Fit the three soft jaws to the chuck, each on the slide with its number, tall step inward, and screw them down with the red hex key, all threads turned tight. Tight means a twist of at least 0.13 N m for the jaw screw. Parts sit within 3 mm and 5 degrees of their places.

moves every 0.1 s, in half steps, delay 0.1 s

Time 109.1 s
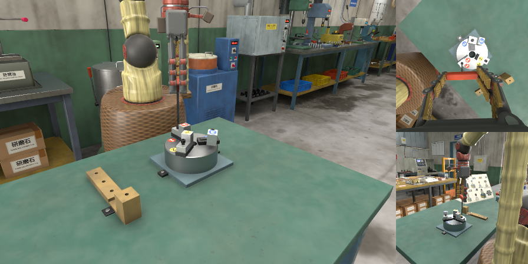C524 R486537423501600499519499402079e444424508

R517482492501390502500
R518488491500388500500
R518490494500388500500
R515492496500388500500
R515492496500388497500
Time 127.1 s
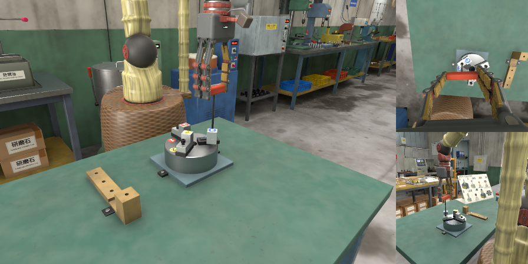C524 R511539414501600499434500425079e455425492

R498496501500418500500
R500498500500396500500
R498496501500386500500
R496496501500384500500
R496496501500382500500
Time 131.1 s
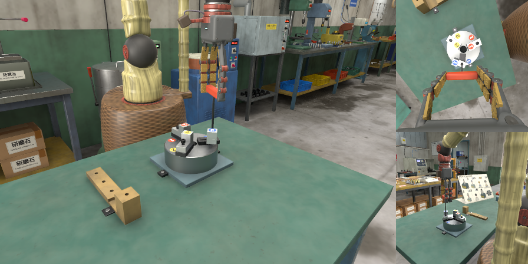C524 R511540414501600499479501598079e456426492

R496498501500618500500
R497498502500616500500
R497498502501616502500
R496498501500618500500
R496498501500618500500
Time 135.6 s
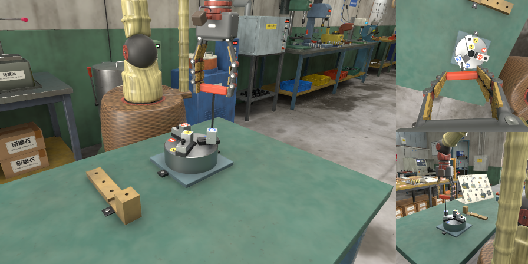C524 R511539414501600499409501541079e456425492

R497504502500464500500
R498510501
R496506501500498500500
R496504501
hold
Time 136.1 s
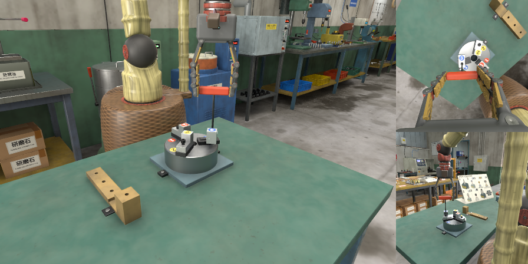C524 R511540414501600499401501510079e456426492

hold
R497498502498526501500
R497498502500554500500
R496498501500588500500
R496498501500618500500
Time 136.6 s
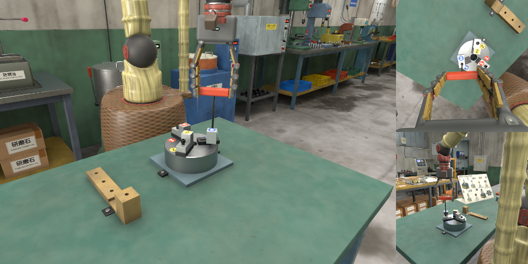C524 R511540414501600499403501524079e456426492

R496498501500630500500
R494498499500634500500
R497496502500634497500
R500496503499624498500
R498498501500592500500
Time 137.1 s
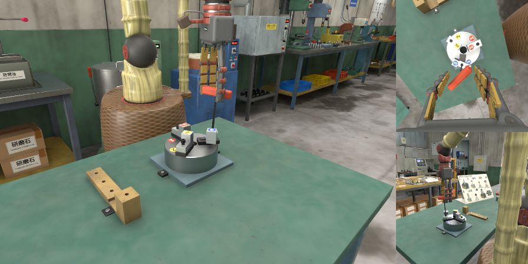C524 R510541414501600499478501597069e456426492

R498498501500544500500
Re500516497
hold
hold
hold
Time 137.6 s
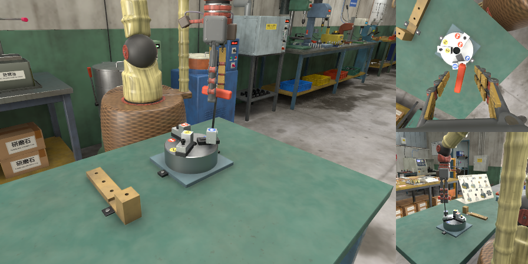C524 R511541414501600499519501598069e456426492

R498498501500500500537
hold
hold
hold
hold
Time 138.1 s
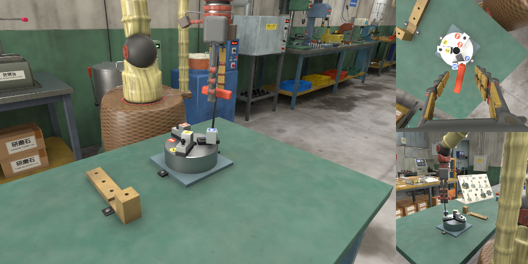C524 R511541414501600499519501598073e456426492

hold
hold
hold
R497496502500502500500
R499496498500524500500
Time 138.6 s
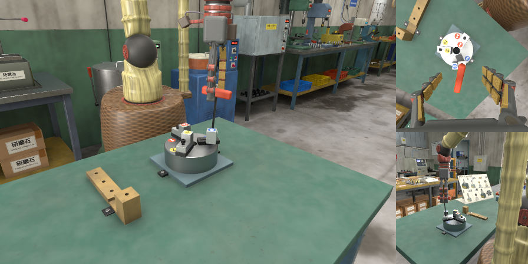C524 R511541414501600499519501598106e456426492

R502496496500552503500
R502496493501574504500
R504496495501584504500
R502496496499586506500
R502496496499588506500
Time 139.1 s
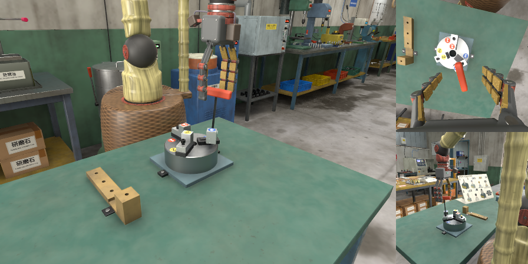C524 R512541413498600500565501576106e458427489

R500496497500588503500
R497498500501588504500
R497496502499588506500
R498496501499588506500
R497496502500576503500
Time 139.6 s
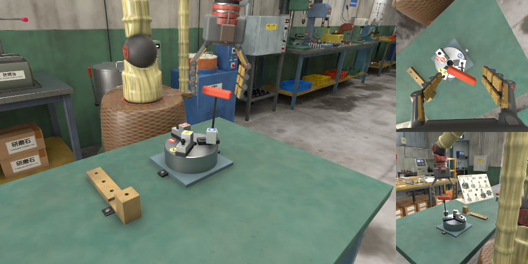C524 R513541412495600503600505503106e460428487

R497498502500560503500
R497498502500536503500
R498496501500512500500
hold
hold
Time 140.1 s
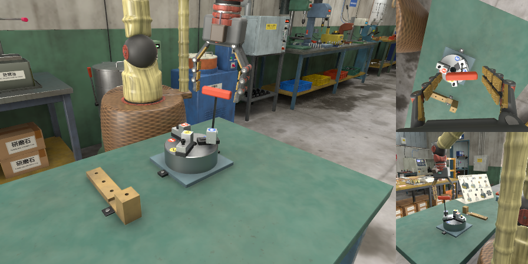C524 R513541412494600506590508458106e461428485

R496498501500500500490
R494498502502502499463
hold
hold
hold
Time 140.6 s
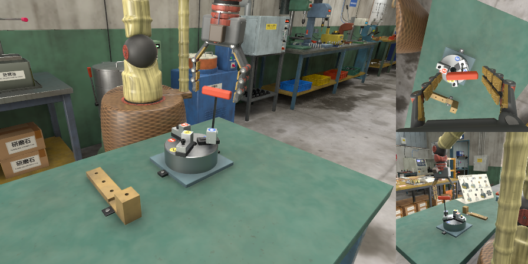C524 R512541412495600507590507457106e461428485

hold
hold
hold
hold
hold
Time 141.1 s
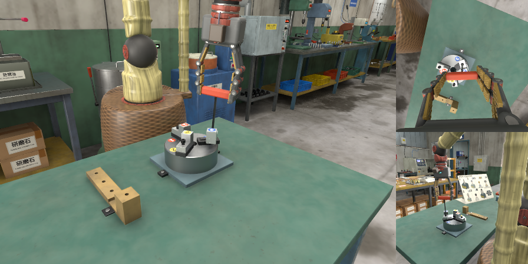C524 R512541412495600507590507457079e461428485

hold
hold
hold
R494498505495500496500
R490498510490500493500
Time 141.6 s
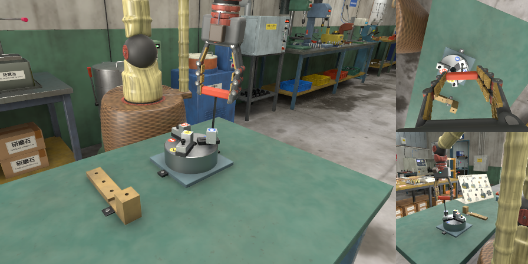C524 R512541412495600507590507457079e461428485

R488498511490500493500
R492498509494496495500
R494498505498484497500
R497498502500468500500
R498498501498450501500
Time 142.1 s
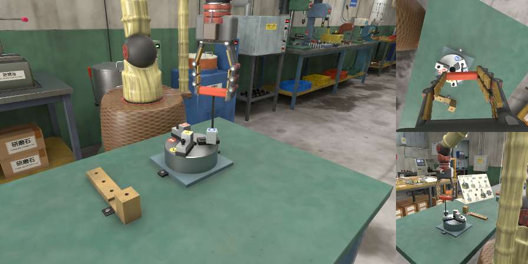C524 R511541414501600500592499462079e456426491

R497498502498436501500
R494498502500430500500
R496498501500446500500
R496498501500462500500
hold
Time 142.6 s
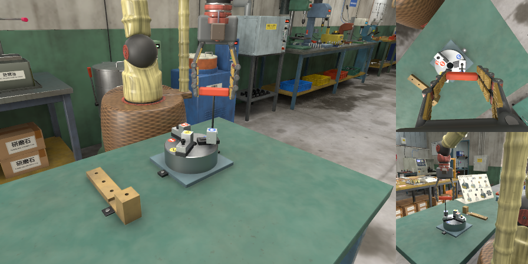C524 R511541414500600499600500500080e456426492

hold
hold
hold
hold
R496498501501488502500
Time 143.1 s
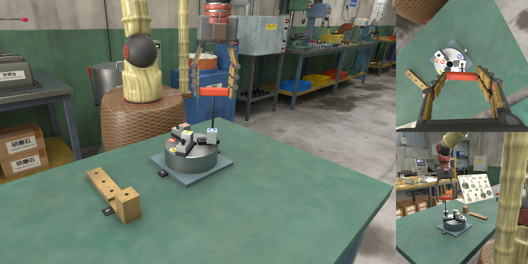C524 R511541414500600499600500508079e456426492

R496498501500484500500
R496498501500482500500
R496498501500480500500
R496498501500482500500
hold
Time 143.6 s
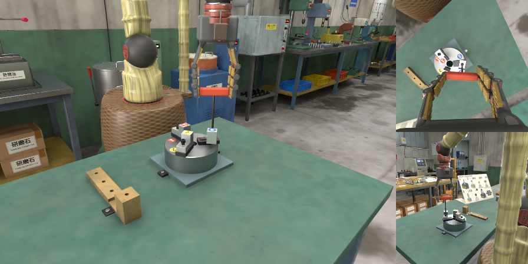C524 R511541414500600499599500513079e456426492

hold
hold
R497498502500482500500
R497498502500472500500
R497498502500466500500
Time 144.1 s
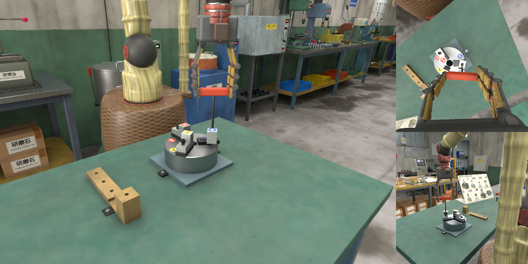C524 R511541414500600499598500518079e456426492

R496498501500464500500
R497498502501466502500
R497498502501468502500
R496498501500466500500
R497498502498468501500
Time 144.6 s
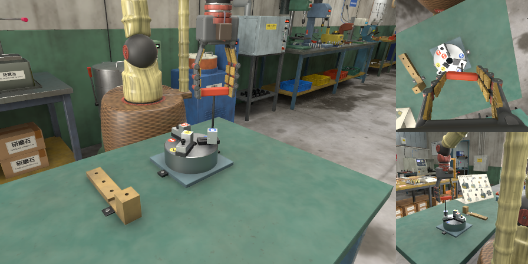C524 R511541414500600500592500539079e456426492

R497498502498474501500
hold
hold
hold
R495498504500478503500
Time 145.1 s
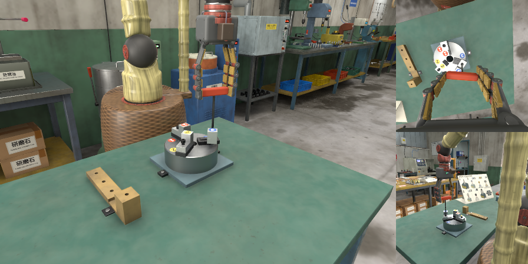C524 R511541414501600499587500549079e456426492

R495498504498462501500
R495498504498454501500
R495498504500452503500
R495498504500450503500
R495498504498450501500
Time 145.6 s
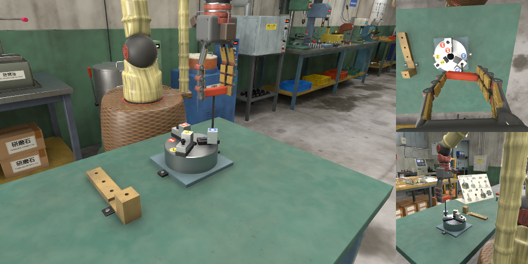C524 R511541414501600499574500568079e456426492

R495498504498450501500
R495498504498450501500
R495498504500450503500
R495498504498454501500
R495498504498468501500
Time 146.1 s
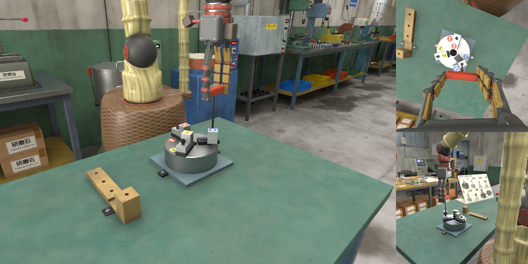C524 R511541414501600499545501590079e456426492

hold
hold
hold
R494498502498504501500
R494498502498514501510
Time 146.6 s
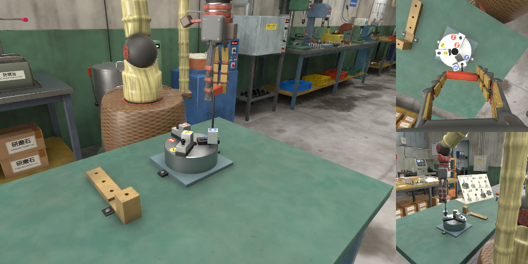C524 R511541414501600499534501594079e456426492

R494498502500512503500
R496498501500506503500
R498496501501518502500
R498496501500532500500
R497496502498536501500
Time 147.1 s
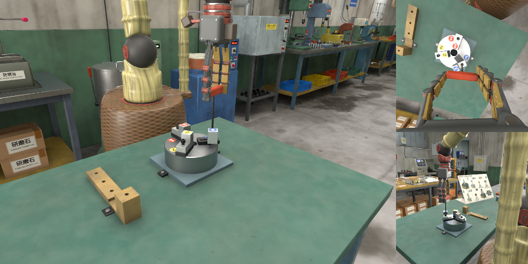C524 R511541414501600499546501589079e456426492

R497496502498532501490
R497496502500522500500
hold
hold
hold
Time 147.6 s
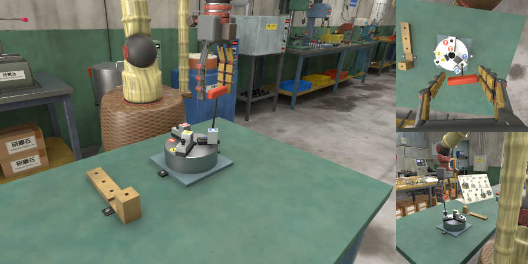C524 R511541414500600499564501576089e456426492

hold
hold
hold
hold
hold
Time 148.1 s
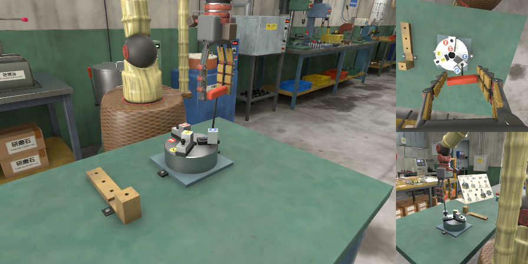C524 R511541414500600499564501576080e456426492

hold
hold
R496498501500500500530
hold
hold
hold
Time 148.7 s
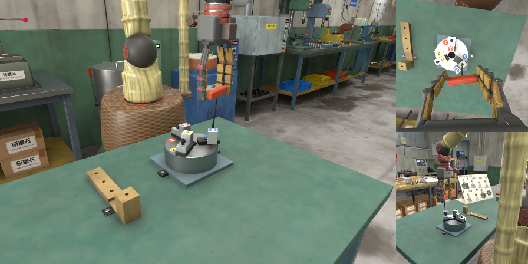C524 R511541414500600499564501576079e456426492

R498496501
hold
hold
hold
hold
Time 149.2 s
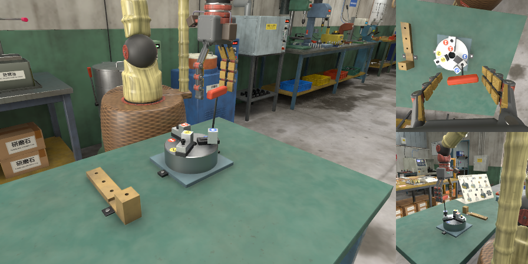C524 R511541414500600499565501576109e456426492

hold
R500498500500508500500
R504498495501522502500
R507496492502548503500
R507496492501578504500
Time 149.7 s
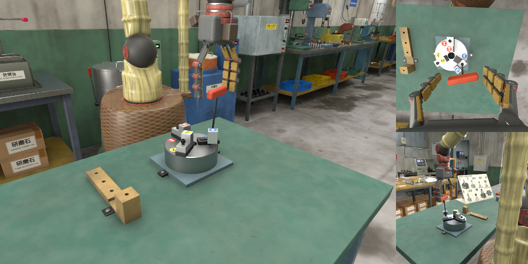C524 R511541413499600500573501568110e457426491

R504496495501596504500
R500496500501602504500
R497496502499602506500
R497496502498602507500
R498496501498602507500
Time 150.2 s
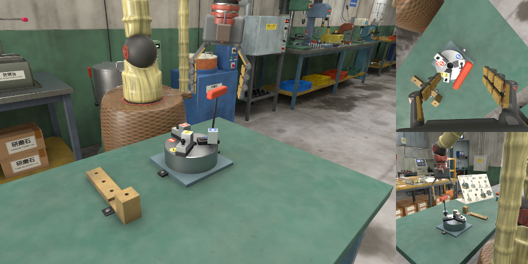C524 R513541412496600503598505483110e460427487

R498498501498602507500
R496498501498602507500
R496496501495602506500
R497496502492602506500
R498496504492602506500
